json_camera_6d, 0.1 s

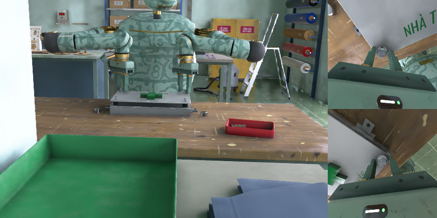R -185 -93 1638, -3 97 25, -72 -19 67, 36. L 90 -84 1628, -2 97 23, -72 -18 67, 36. Base. Camera 377, 2 -97 -24
{"right": {"position": [-0.185, -0.093, 1.638], "rotation": [-0.698, 0.158, -0.699, -0.716, -0.190, 0.672], "gripper": 0.036}, "left": {"position": [0.090, -0.084, 1.628], "rotation": [-0.696, 0.151, -0.702, -0.718, -0.175, 0.673], "gripper": 0.036}, "base": [0.000, 0.000, 0.000]}

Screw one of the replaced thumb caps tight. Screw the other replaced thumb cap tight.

{"right": {"position": [-0.187, -0.094, 1.638], "rotation": [-0.263, 0.232, -0.936, -0.964, -0.086, 0.250], "gripper": 0.036}, "left": {"position": [0.090, -0.085, 1.627], "rotation": [-0.260, 0.219, -0.940, -0.965, -0.077, 0.249], "gripper": 0.036}, "base": [0.000, 0.000, 0.000]}
